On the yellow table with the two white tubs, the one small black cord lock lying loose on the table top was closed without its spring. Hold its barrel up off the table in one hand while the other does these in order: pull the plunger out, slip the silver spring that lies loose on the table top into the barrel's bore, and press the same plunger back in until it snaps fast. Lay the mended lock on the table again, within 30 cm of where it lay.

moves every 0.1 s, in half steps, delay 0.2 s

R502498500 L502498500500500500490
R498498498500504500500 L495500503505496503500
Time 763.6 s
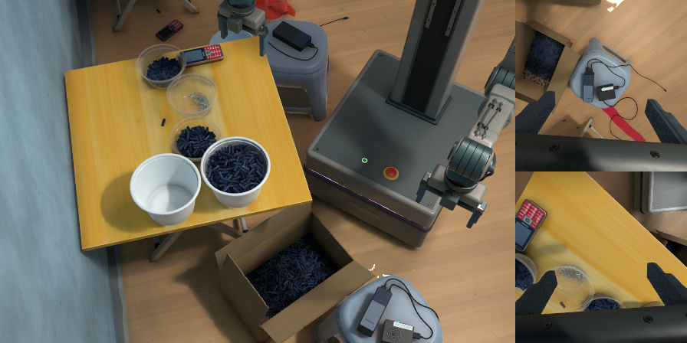C559 R482821541500600500586500449110e490754630 L597821418500600500586500449110e640799490

R493500495500512500500 L489502506509492504500
R491500496500514500500 L490504508509492504500
L495502505505494503500
R498500498500506500500
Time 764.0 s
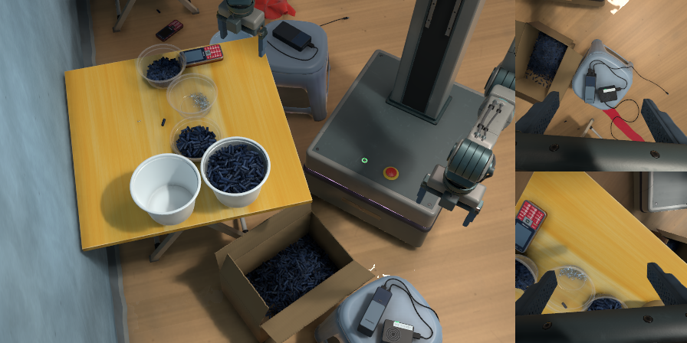C559 R481821541500600500584500446110e490755630 L596821418499600503587502451100e640799489

hold
hold
hold
hold
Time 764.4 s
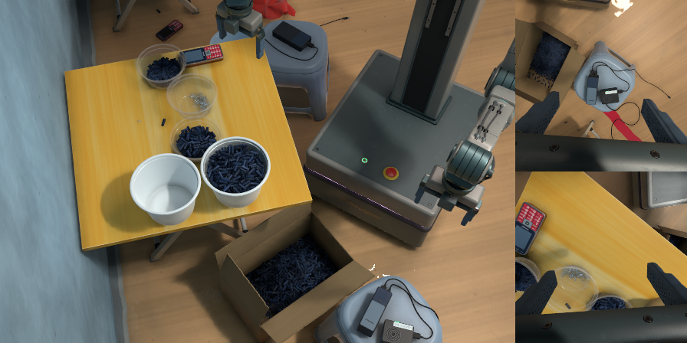C559 R480822540501600500582500443110e490755629 L595822419498600504588504453100e640799489

hold
R502496502
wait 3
R495500497500508500500 L489500506506494509500
R488502492500520502475 L475502516512488518487
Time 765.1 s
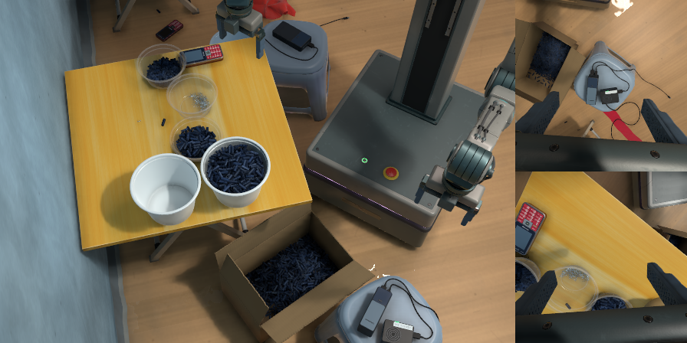C559 R480822540501600500582500443110e490755629 L595822419498600504588504453100e640799489

R474508485500538502500 L449506527526478533500
R465510479500552502460 L424510539536468545460
R454514475500566500460 L410512546546458553460
R451516472500572500460 L402512548553452556460
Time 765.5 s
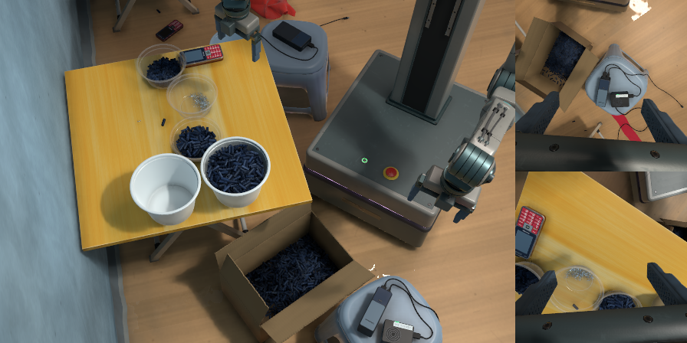C559 R478823539500600500574500433110e490757628 L590823421486598511590517460094e642799488

R447518471500576500460 L402508548560448553462
R447520471500578500462 L404506547566446549500
R447520471500578502500 L407504544569446545500
R447520471500578502500 L413502541572446542500
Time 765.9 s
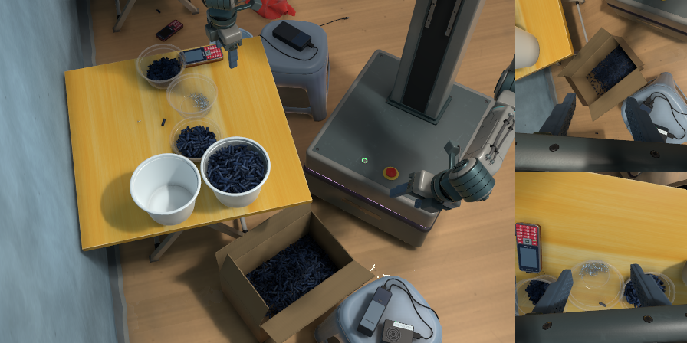C559 R469826535501600501542500409070e490763623 L574825429454583530586550494058e646799488

R447518471500578502500 L416502538575446537500
R447518471498578502500 L419500534577448535500
R447518471498578500500 L423500531578448530500
R447520471500578500500 L427500530580450528500
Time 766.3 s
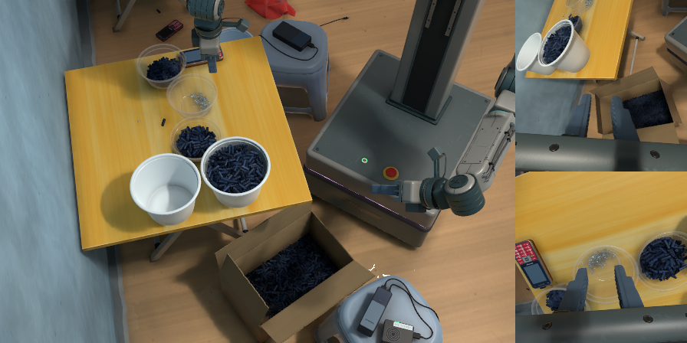C559 R461829530501600501499501400032e491769615 L560826436427556540569561540024e647799490

R445522471500578500500 L428502528583452525500
R446524469500578502500 L432502525583456523500
R446524469500576502500 L435502522582458521500
R446524469500576502500 L441502521578462518500
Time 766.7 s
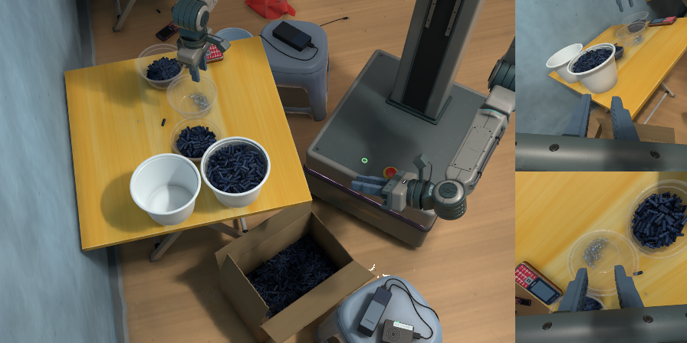C559 R451833525501600500457501410032e490773607 L547826440410525536544542580024e644800496

R447526471500578502500 L452502516565468515500
R447528471500578502500 L466500511547476510500
R447532471500578502500 L481500506528486506500
R447536471500578502500
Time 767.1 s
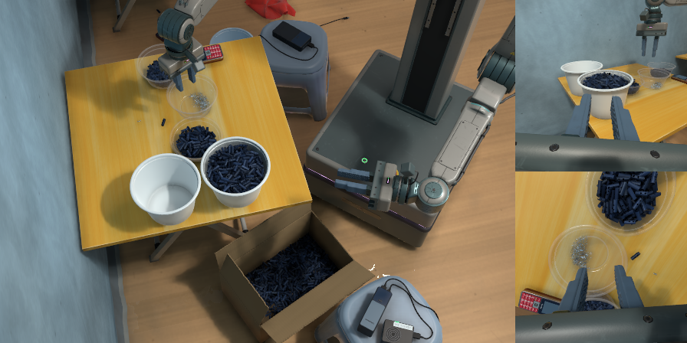C559 R443838520501600501423501436032e490778597 L538827443403504522523508597024e639800504

R449552470500576502500
R449570472500576502500
R451592472498572502500
R454606475498566502500
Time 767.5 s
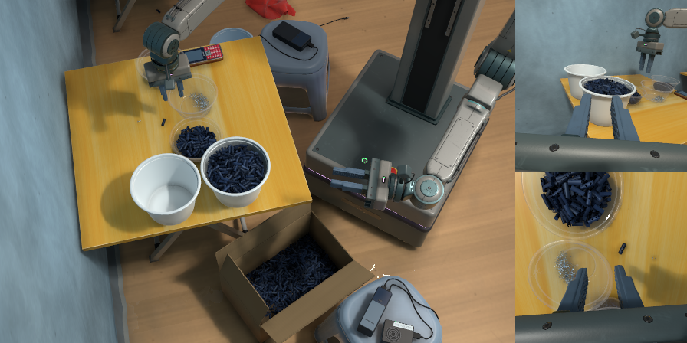C559 R434845515501600501403501475032e489780587 L536827444402500518518500598024e637799506

R463598479500554502500
R474576485500538500500
R488546492500522500500
hold
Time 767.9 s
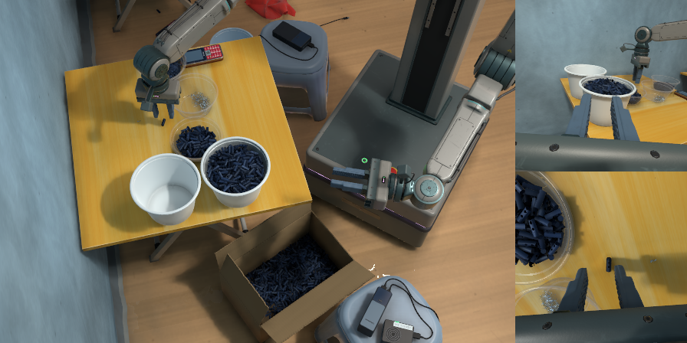C559 R426861511501600501401501511032e489783572 L536827444402500518518500598024e637799506

R500504500500504502500
hold
hold
hold
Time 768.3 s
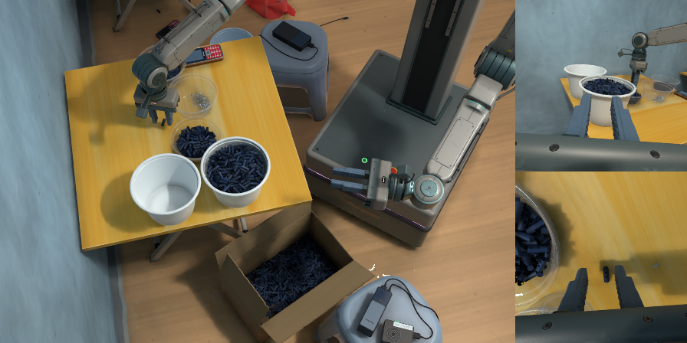C559 R425866510501600501402501517032e489783567 L536827444402500518518500598024e637799506

R498508498498500500492
R493518497498500502500
R493528495498502502500
R492532493
R495526497
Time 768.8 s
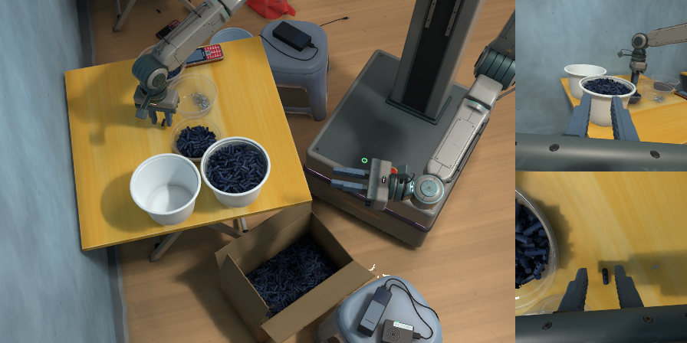C559 R424867510500600500402500518031e489783566 L536827444402500518518500598024e637799506

R498518498
hold
hold
hold
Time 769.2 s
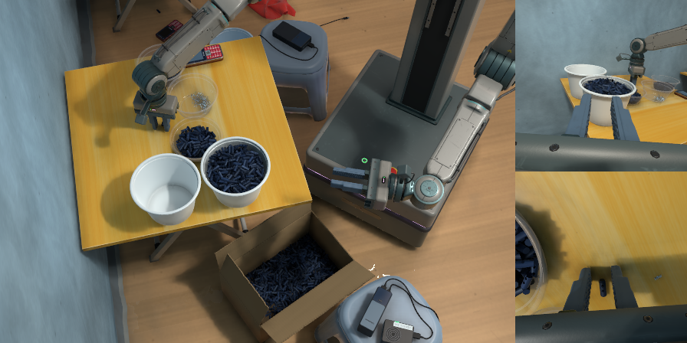C559 R423872509500600500402500518024e489783562 L536827444402500518518500598024e637799506

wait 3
R502494502
hold
R502494502
hold
hold
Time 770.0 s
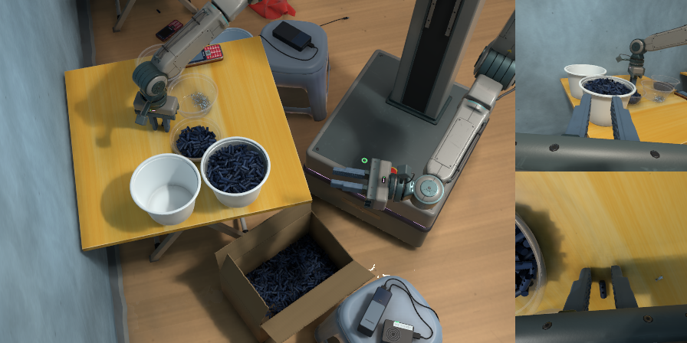C559 R423873509500600500402500518024e489783562 L536827444402500518518500598024e637799506

hold
R500496500
hold
R500496500498500500476
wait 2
R502496500500500500500
hold
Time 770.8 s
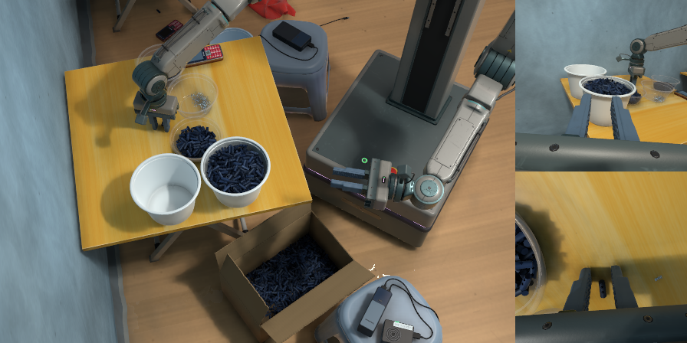C559 R423872509500600499402500518024e489783562 L536827444402500518518500598024e637799506

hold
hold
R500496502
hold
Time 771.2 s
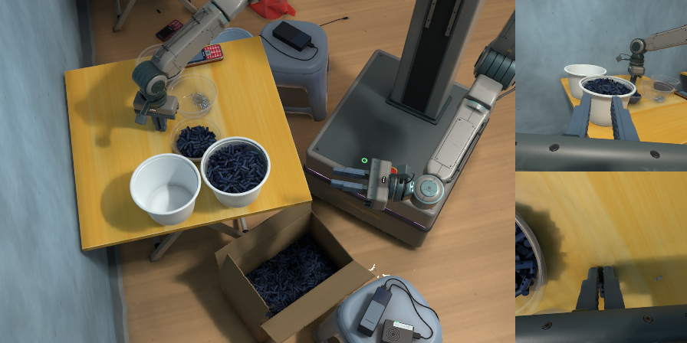C559 R423872509500600499402500518006e489783562 L536827444402500518518500598024e637799506

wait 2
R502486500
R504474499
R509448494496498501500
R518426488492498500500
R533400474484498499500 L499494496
